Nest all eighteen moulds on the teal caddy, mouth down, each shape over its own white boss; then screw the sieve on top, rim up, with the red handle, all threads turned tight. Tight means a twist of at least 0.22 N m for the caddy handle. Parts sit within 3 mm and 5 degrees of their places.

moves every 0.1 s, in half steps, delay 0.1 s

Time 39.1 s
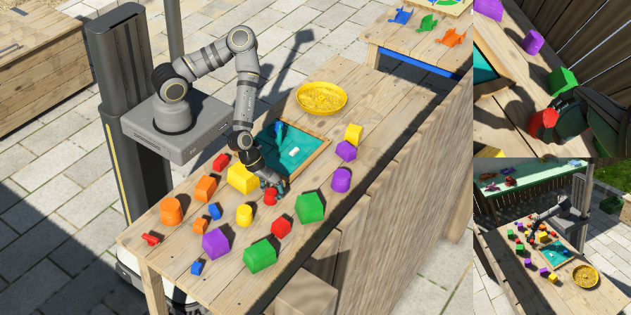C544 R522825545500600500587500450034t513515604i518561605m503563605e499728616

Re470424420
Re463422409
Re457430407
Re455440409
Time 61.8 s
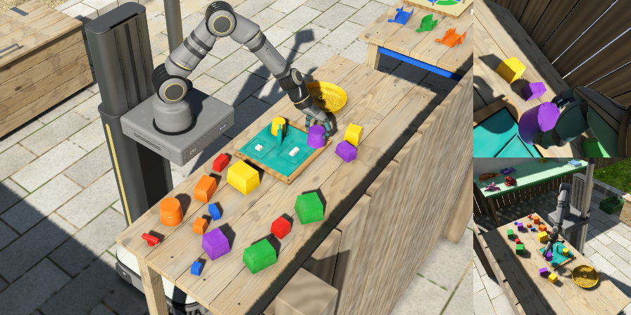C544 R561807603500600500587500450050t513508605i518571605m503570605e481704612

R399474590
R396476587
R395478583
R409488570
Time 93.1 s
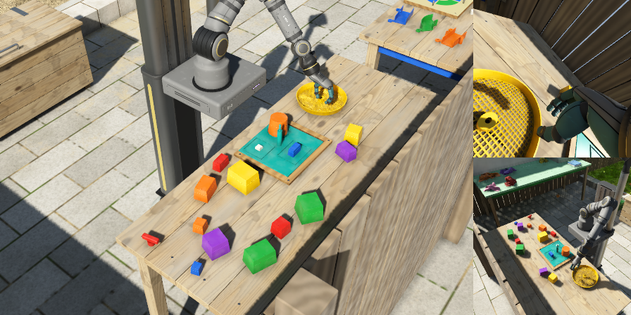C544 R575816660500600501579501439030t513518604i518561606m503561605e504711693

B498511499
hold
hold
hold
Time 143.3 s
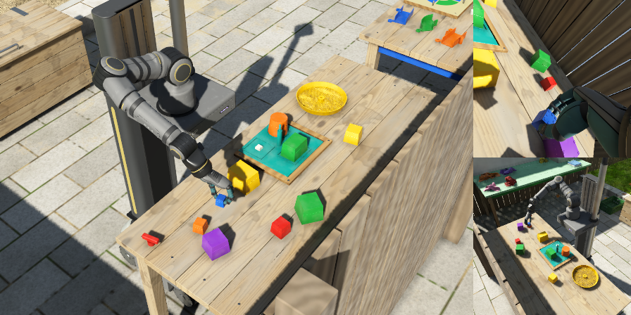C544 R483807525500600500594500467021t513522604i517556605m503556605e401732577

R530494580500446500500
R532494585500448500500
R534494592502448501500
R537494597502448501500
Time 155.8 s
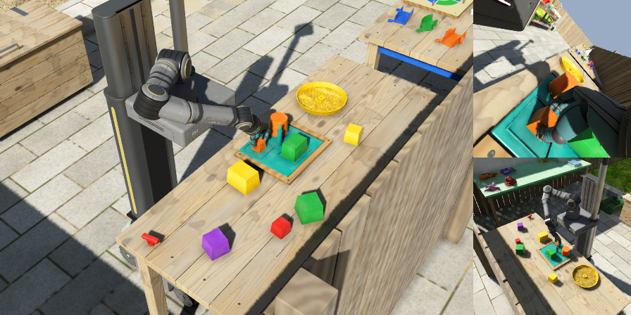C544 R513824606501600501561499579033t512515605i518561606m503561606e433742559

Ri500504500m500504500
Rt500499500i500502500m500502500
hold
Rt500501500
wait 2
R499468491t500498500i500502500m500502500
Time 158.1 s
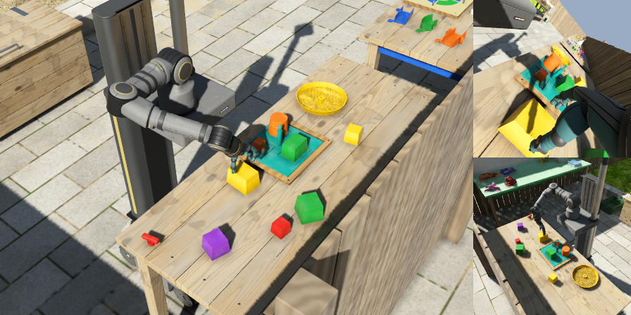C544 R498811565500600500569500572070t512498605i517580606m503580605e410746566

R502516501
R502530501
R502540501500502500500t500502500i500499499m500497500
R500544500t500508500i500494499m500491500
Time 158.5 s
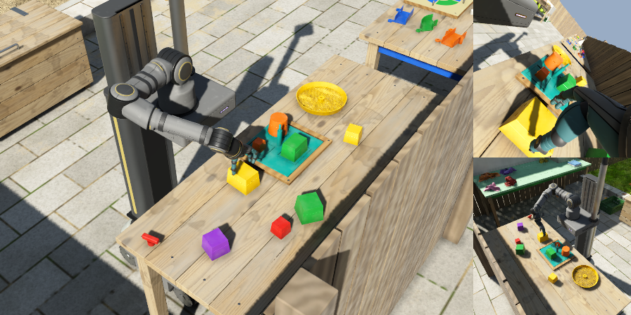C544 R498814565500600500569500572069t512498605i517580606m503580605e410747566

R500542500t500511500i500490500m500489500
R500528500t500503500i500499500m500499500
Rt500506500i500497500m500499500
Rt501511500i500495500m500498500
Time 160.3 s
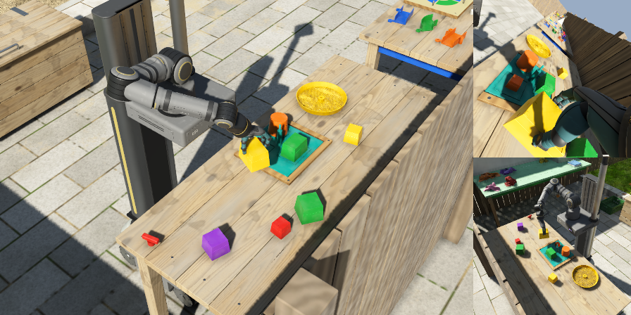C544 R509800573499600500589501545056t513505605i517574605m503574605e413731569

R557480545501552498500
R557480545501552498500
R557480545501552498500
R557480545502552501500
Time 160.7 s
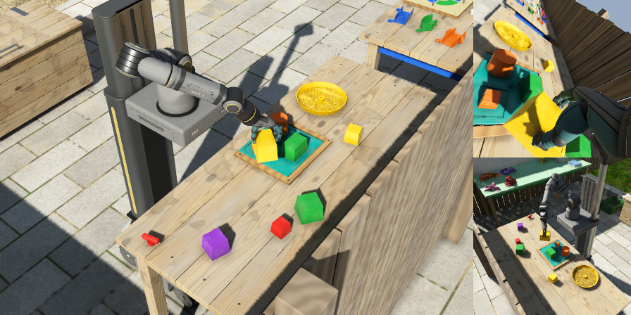C544 R518797580499600500598501518056t513505605i517574605m503574605e423714575

R558482543500554500500
R558482543500552500500
R553480537499548497500
R548478534499542497500
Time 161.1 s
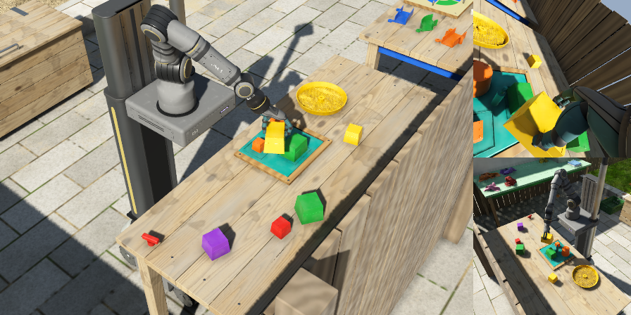C544 R527794587498600500599502489056t513505605i517574605m503574605e443696594

R545478531499540497500e552482596
R548476534499542497500
R553478537499546497500
R557490540499550497500
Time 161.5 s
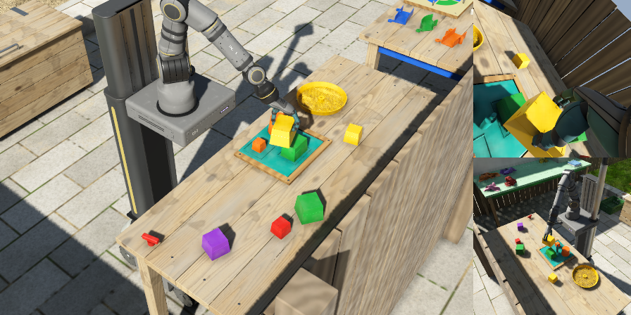C544 R534792592498600500594502467056t513505605i517574605m503574605e453691611

R557508540499550497500
R544538533499540497500
R531560522499528497500
R515556511
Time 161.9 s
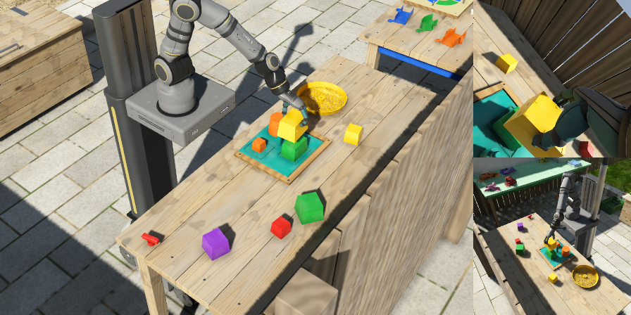C544 R542792599499600500583501444056t513505605i517574605m503574605e461693612

R507540504
hold
hold
hold
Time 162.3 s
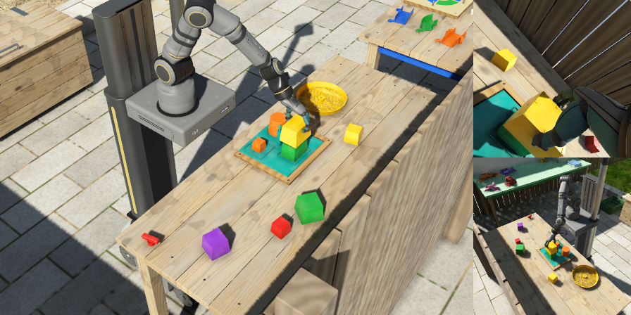C544 R545800600499600500579500439056t513505605i517574605m503574605e468696609

hold
hold
Rm501495500
hold
R499500497
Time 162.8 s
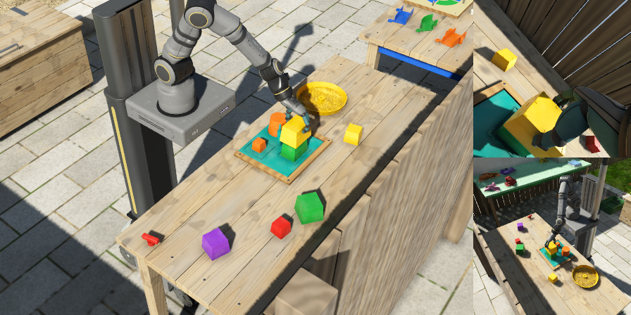C544 R545800600500600500579500439056t513505605i517574605m503574605e468696609

hold
hold
R499498497
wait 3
R501510498
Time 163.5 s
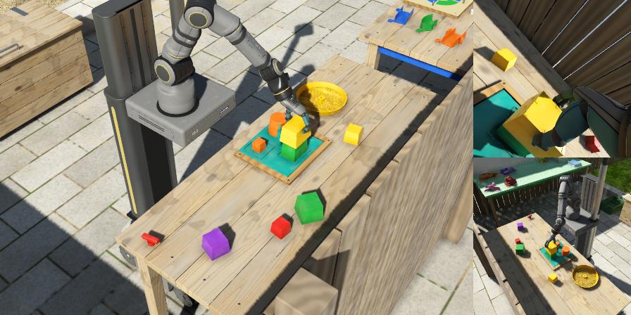C544 R544800600500600500579500439056t513505605i518574605m504574605e468696609

R501522498499500502500
R501540498
R500554500
R498566499
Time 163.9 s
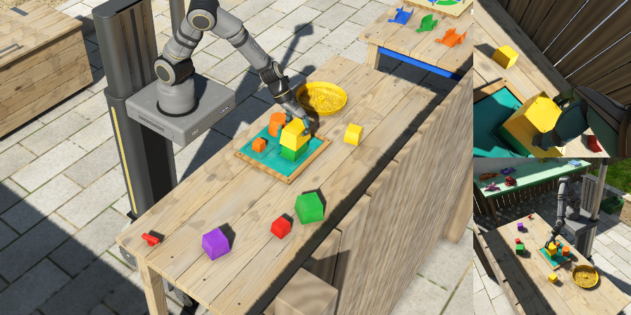C544 R545804600499600499579501439056t513505605i518574605m504574605e470698608

R498572499
R499564497
R501550498t500510500i500494500m500496500
R501532498t500503500i500498500m500499500
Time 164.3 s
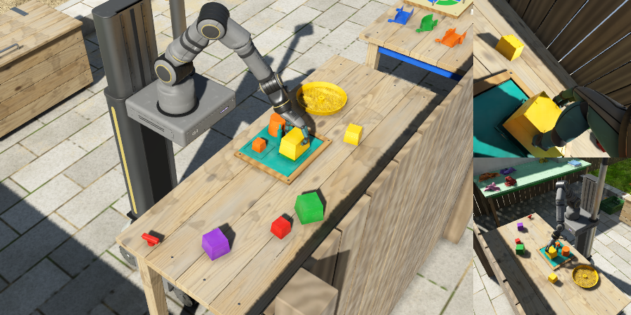C544 R544815600499600499579501439056t513505605i518574605m504574605e477703604

Rt500499500i500501500m500501500
Rt500499500i500501500m500501500
Rt500499500i500502500m500502500
Rt500498500i500503500m500503500
Rt500497500m500503500
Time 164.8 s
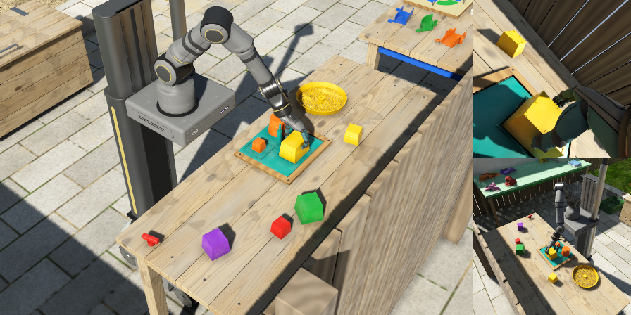C544 R545818600499600499579501439060t512503605i518576605m504576605e480706603

Rt500498500i500502500
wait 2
R497468495t500498500i500503500m500503500
R496436484t500502500i500497500m500497500
R491414455t500505500i500495500m500495500
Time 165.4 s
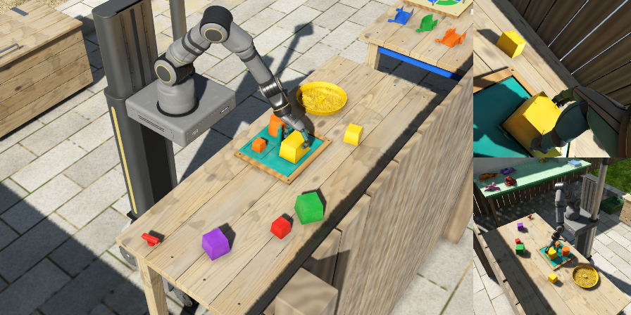C544 R545816600499600499579501439067t512500605i518579605m504579605e480705603

R484414422500502500500t500505500
R478442389500504500500t500504500i500495500m500495500
R476472367500506500500t500504500m500496500
R473498356500506500500t500504500i500497500m500499500
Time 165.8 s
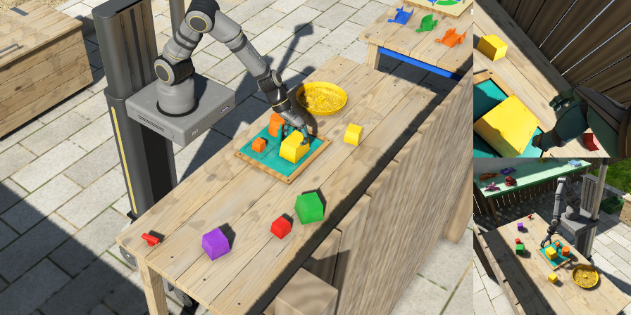C544 R542804588499600499578501438055t512505605i518573605m504573605e470698606

R473512351500506500500t500501500m500499500
R471520351501506498500t500502500i500498500m500499500
R469522350501506498500t500507500i500495500m500496500e498528439
R469522350500506500500t500501500i500501500m500499500e500532439
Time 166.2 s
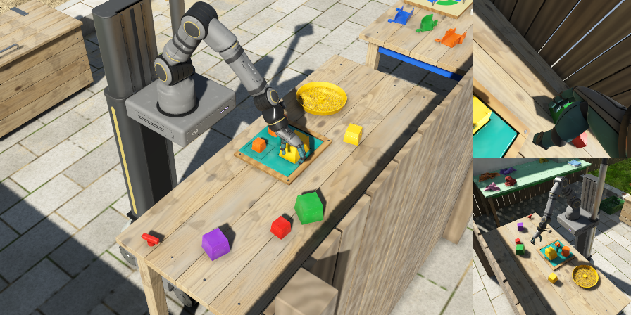C544 R538806565499600500576501435050t513508605i518570605m504571605e468700599

R469522350500506500500i500502500e505536443
R471522349500508500500e495544429
R473522349i500501500e468556406
R471520349499506497500e444570391
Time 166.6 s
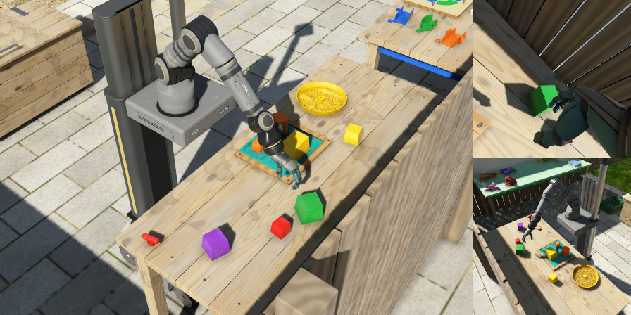C544 R533810541499600500574501432049t512509605i518571605m504570605e468705589

R471520351499506497500
R473524370
R478528395501504498500
R485526433
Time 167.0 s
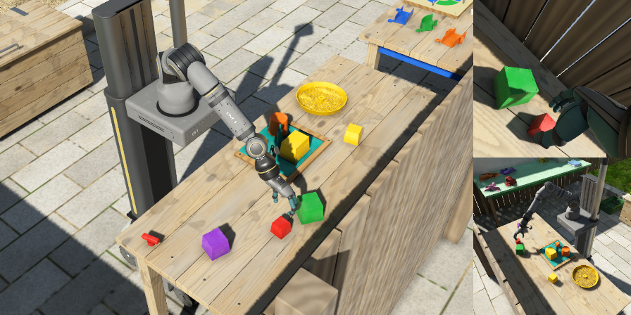C544 R529814519499600500572501430050t512508605i518571605m504570605e459717572

R492518464
hold
R499504497498500499500
hold
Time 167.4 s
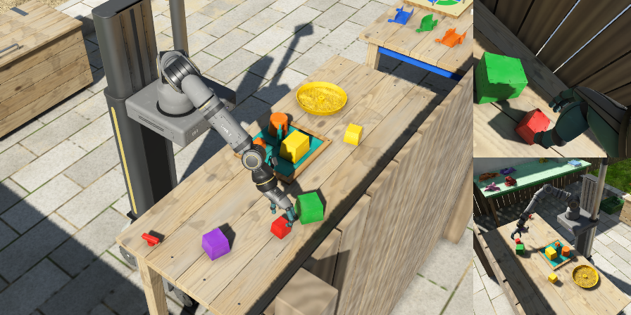C544 R528817513500600501571501430050t512508605i518571605m504570605e456724567

R500500500
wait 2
R500506500
R500514500
R500526500
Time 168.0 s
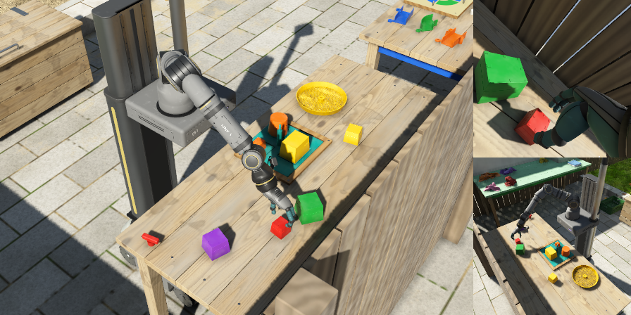C544 R528817513500600500571500430050t512508605i518571605m504570605e457724567

R500536500t500503500i500497500m500497500
R500540500t500508500i500491500m500492500
R502538501t500501500i500497500m500497500
R500526500t500505500i500497500m500498500
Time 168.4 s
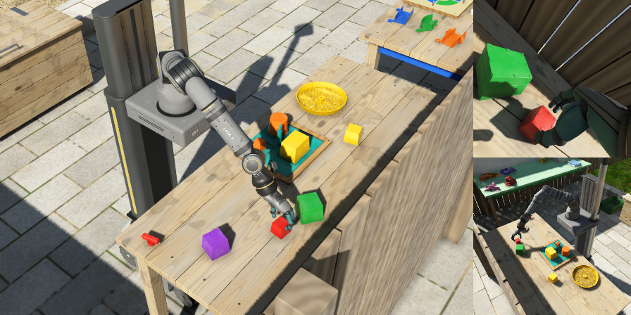C544 R528822513500600500571500430044t512511605i518568605m504567605e459726567

Rt501510498i500495499m500497499
Rt501514498i500492499m500496499
Rm500496499
Ri500492499m500495499
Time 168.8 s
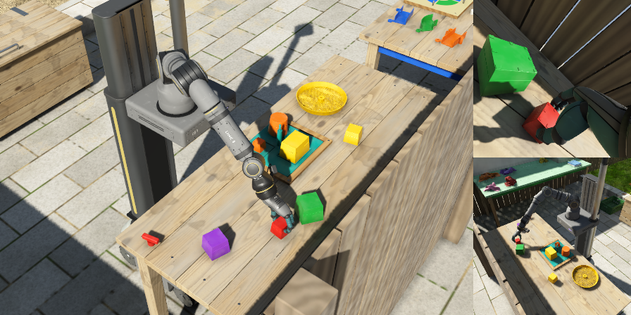C544 R528825513500600500571500430037t513515604i518565605m504565605e461727567

hold
R499498504
R497486522500494500500
R494472546500488500500
R487464582500476500500
R481468616500466500500
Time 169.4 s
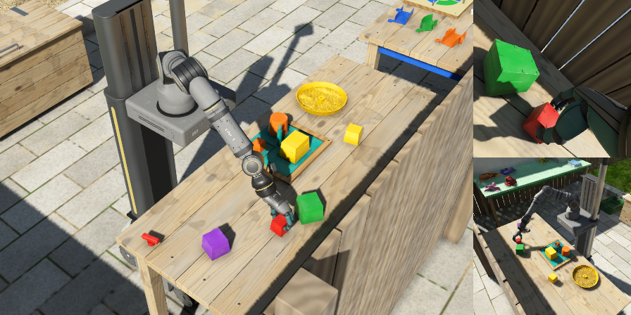C544 R528824516500600500573500432037t513515604i518564605m504565605e461724568

R477472637500458500500e525412581
R474474645502454501500e522418584
R474474645502452501500e503432572
R473478640502450501500
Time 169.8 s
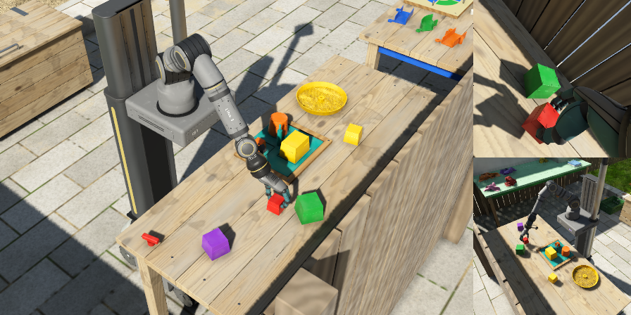C544 R525818534500600499585499448037t513515604i518564605m504565605e464711580

R475480635502448501500
R478482627502448501500
R479482615502446501500
R482484607502446501500
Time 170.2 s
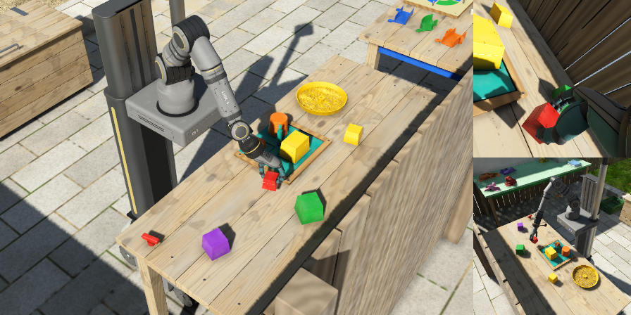C544 R521815556500600500596500473037t513515604i518564605m504565605e462703588

R483486597500446500500
R485488590500446500500
R485488581502446501500
R488488574502448501500
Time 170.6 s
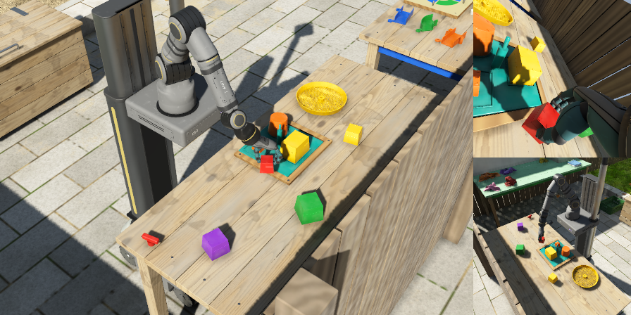C544 R518812572500600499600500502037t513515604i518564605m504565605e459699594

R487488569502448501500
R488488567502448501500
R488488567500448500500
R488488565500448500500
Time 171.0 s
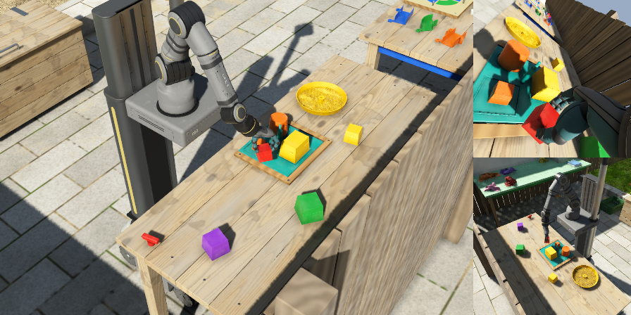C544 R516810583500600500595500530037t513515604i518564605m504565605e459697597

R490490566500448500500
R489490564501446503500
R488488565501446503500
R489490564502448501500
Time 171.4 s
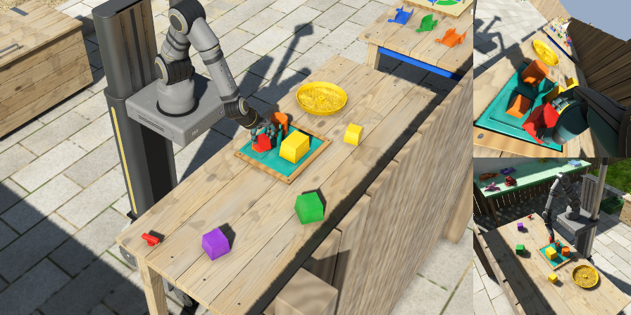C544 R515809594500600500583500556037t513515604i518564605m504565605e459696600

R489498557502456501500
R492508546500464500500
R495512530500476500500
R498512514
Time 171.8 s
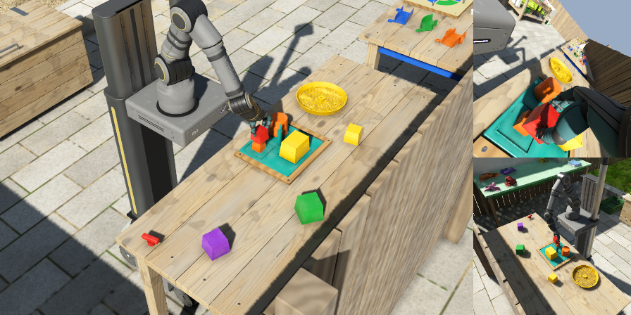C544 R513808604500600500566500575037t513515604i518564605m504565605e460696602

hold
R500504500
hold
hold
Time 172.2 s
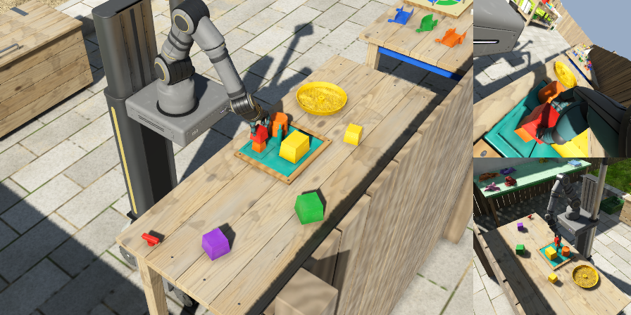C544 R513810605500600500561500579037t513515604i518564605m504565605e462696601

hold
R501510498502498501500
R501524498
R501544498
R501558498
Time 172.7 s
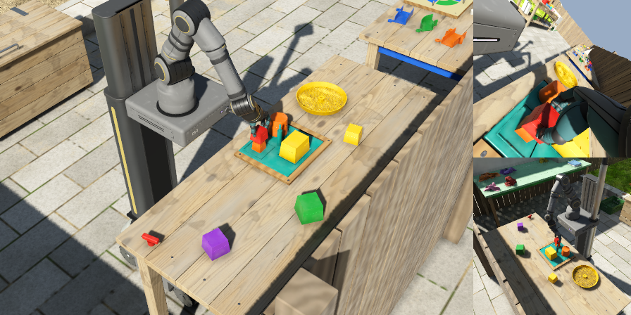C544 R513811606500600501561500579037t513515604i518564605m504565605e463697599

R501560498
R499552497t500509499i499494500m500497500
R498536499t500503500i500498500m500499500
Rt500499500i500501500m500501500
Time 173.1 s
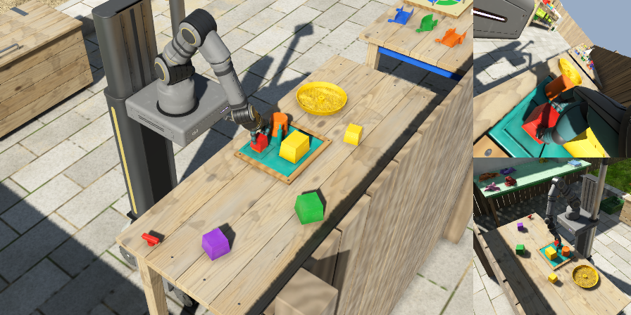C544 R513820605499600501561500580037t513515604i518564605m504565605e467703593

Rt500499500i500501500m500501500
Rt500498500i500502500m500502500
R501500498t500498500i500503500m500503500
Rt500498500
Rt500498500m500501500
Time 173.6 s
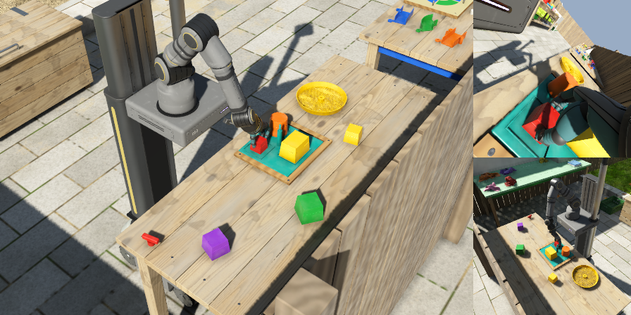C544 R513823605499600501561500579043t512512605i518567605m504568605e469704591

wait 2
R500470500t501497500i500502500m500502500
R500438500
R506402500500502500500t500494500i500506500m500506500
R516384503503508499500t500495500
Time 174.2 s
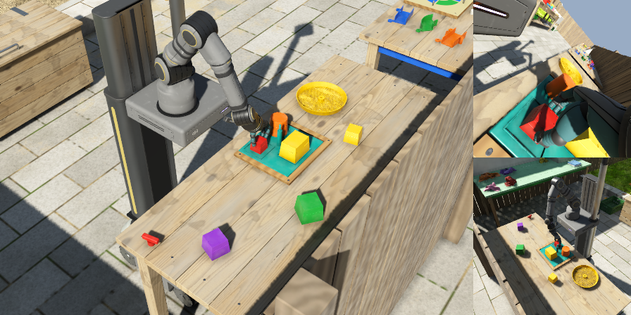C544 R513819605500600501561500579048t513509605i518570605m504569605e467702594

R540396506506518495500
R566424510507530492500
R588456514508540488500
R598480515509544486500
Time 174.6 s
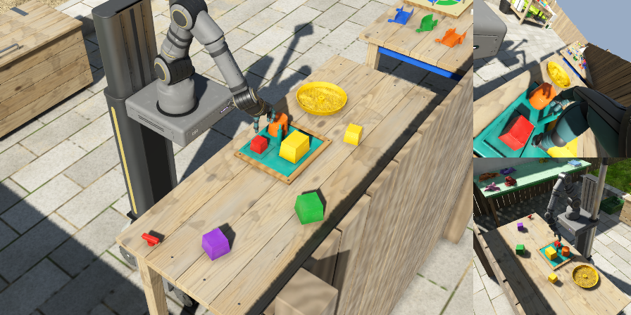C544 R518803606502600502567497574057t513504605i518574605m504574605e460694605

R602494517509548486500e522512482
R604500517508548488500e528518477
R605502518507550490500
R605502518505550491500
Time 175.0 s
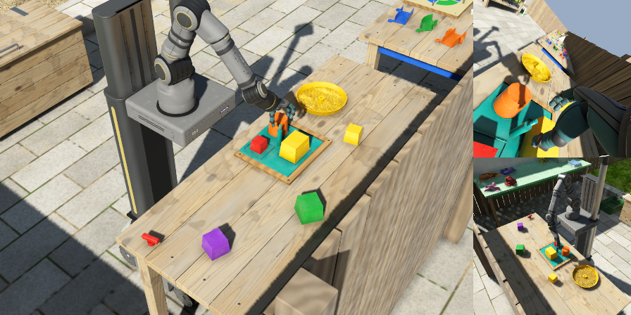C544 R534801609510599505583489555058t513504605i518575605m504574605e463696604

R607502518504550493500
R608504516503550497500
R607506518504550501500
R605506518503550503500
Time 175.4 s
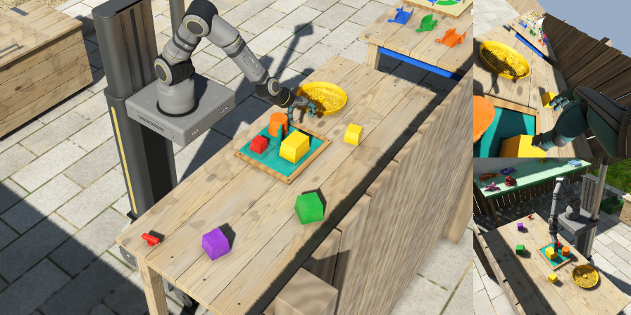C544 R552801612515599504594484531058t513504605i518575605m504574605e470699602

R607504520503550505500
R607504518502550507500
R609502519501550509500
R609500519501548509500
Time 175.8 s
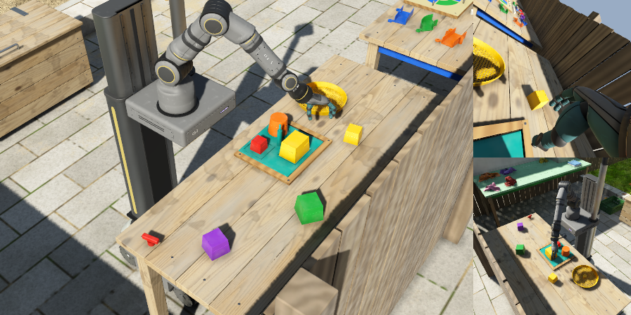C544 R568802615513599503599487504058t513504605i518575605m504574605e481704611

R609500521501548511500
R607502520500548513500
R605518520500546515500
R597538519500542515500
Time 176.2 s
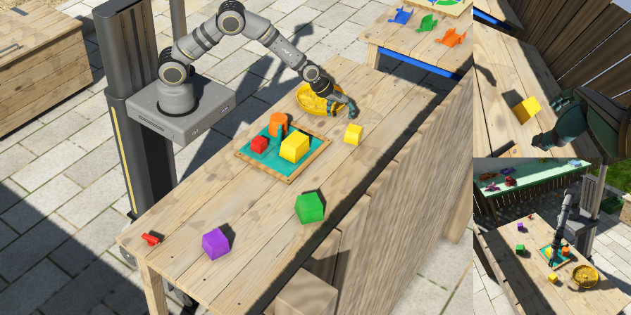C544 R585802618507600501597493477058t513504605i518575605m504574605e492712625

R573562514498532512500
R545574510498522508500
R522562505
R508540500
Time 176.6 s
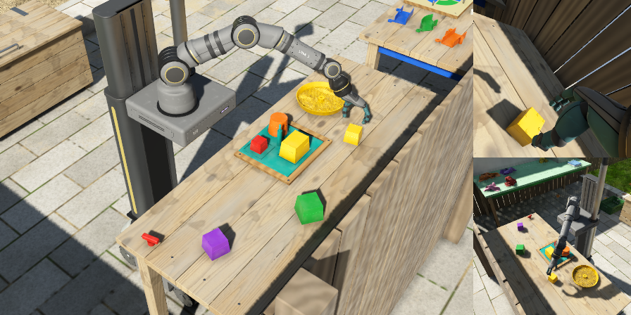C544 R598810621500600500591500459058t513504605i518575605m504574605e502730631

hold
hold
hold
hold
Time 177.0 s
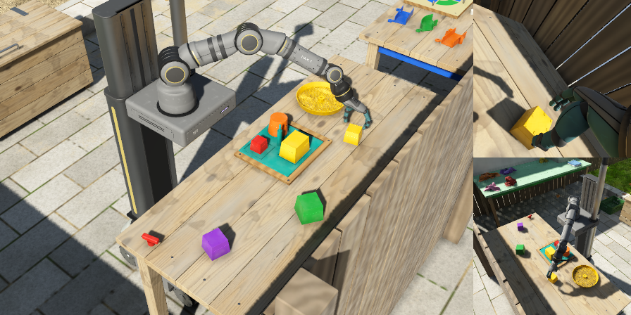C544 R599815621500600500590500457058t513504605i518575605m504574605e503735632

R499506497
R499514497
R499526497
R499536497t500502500i500498500m500497500
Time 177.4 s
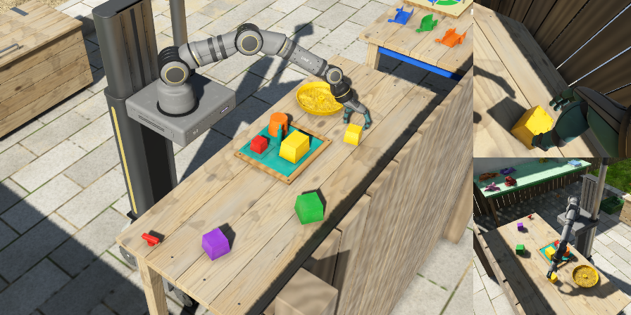C544 R599816621500600500590500457058t513504605i518575605m504574605e504735632

R498542499t500508500i500492500m500492500
R498538499t500504500i500496500m500495500
R498528499t500505500i500497500m500499500
Rt500501500i500498500m500498500
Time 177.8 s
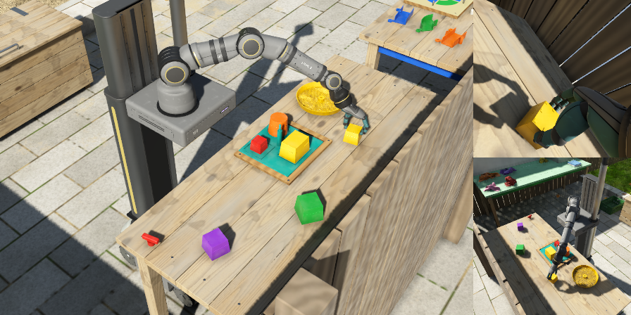C544 R599822621500600500590500457048t513509605i518569605m504569605e505739632

Rt500499500i500495500m500495500
Ri499500500
Rt500505500i500499500m500501500
Rt501512499i500497499m500501499
R499494497t501516498i500493499m500499499
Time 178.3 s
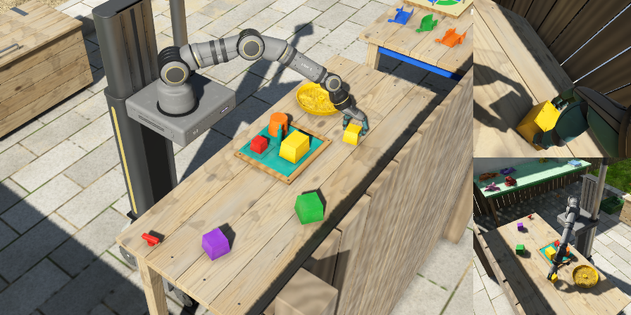C544 R599824621500600500590500457048t513507605i518568606m504567605e505740632

R499466497t501513498m500496499
R497432497503498499500i500490499m500494499
R483398495503492499500
R465380491500484500500t500512499
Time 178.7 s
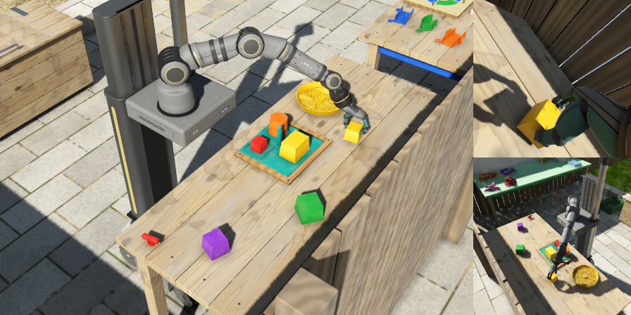C544 R599820621500600500590500457045t513511604i518569605m504569605e504737632

R437388487500472500500
R411410483500462500500
R393440482500454500500
R384462481499450502500
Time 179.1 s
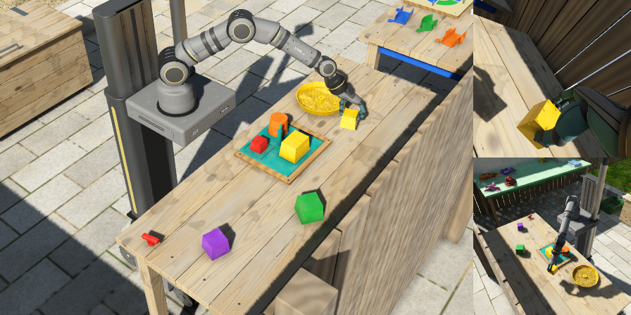C544 R592803619500600500595500468045t513510604i518567605m504568605e496719628

R381474480499446502500
R381480480500446500500
R381480480500446500500
R381480480500446500500
